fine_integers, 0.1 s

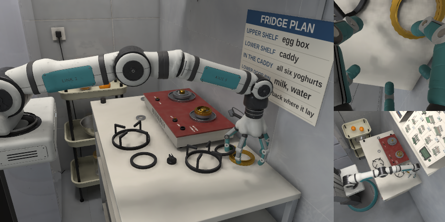R 796 -136 79, -1 0 -100, 75 -66 -1, 112, tips 0 -69 147, 58 -19 147, 36 49 147, -36 50 147, -58 -19 147. Base. Camera 239 -820 626, 31 85 -42, 94 -33 2
79584,-13560,7897,-28581,-12875,77,11191,0,-6904,14706,5821,-1922,14682,3632,4935,14698,-3613,4982,14665,-5753,-1871,14683,0,0,0

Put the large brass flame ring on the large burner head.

79759,-14347,6468,-28578,-13024,-69,10316,0,-6004,14706,5520,-1822,14681,3432,4735,14698,-3448,4766,14663,-5565,-1752,14680,1,9,-1
